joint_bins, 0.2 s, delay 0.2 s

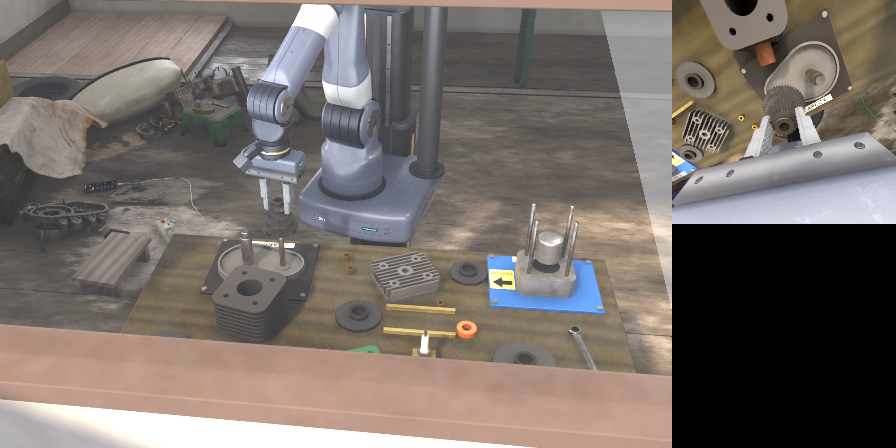R joints 7 11 109 0 61 -7, 373 -40 168, -1 0 -100, 0 -100 0, 34. Torso joints 504. Base. Camera 1474 539 961, -76 -32 -56, -37 93 -2

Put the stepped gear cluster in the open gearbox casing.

128 134 132 129 118 128 3 128 128 128 128
